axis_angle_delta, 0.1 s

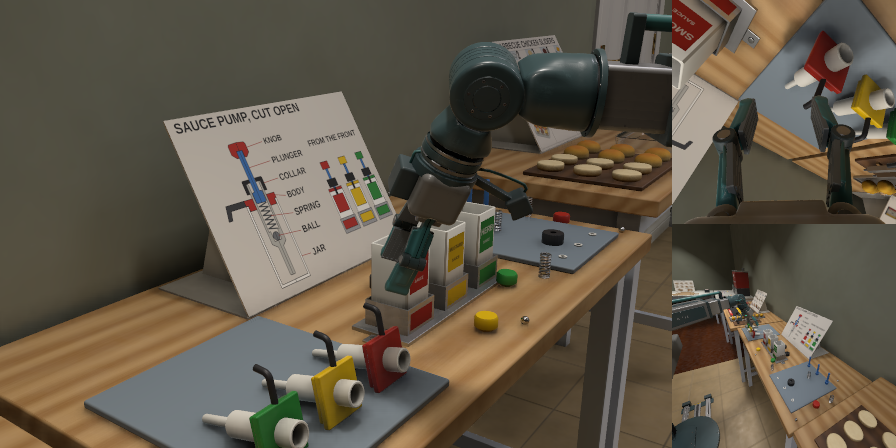R 627 274 139, 43 -1 -91, -59 76 -28, 50. Base. Camera 224 931 425, 57 -77 -29, -80 -59 -1

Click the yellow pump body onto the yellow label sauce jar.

position: -1.2 2.1 -0.8; rotation: -0.46 -0.17 0.87 25.7
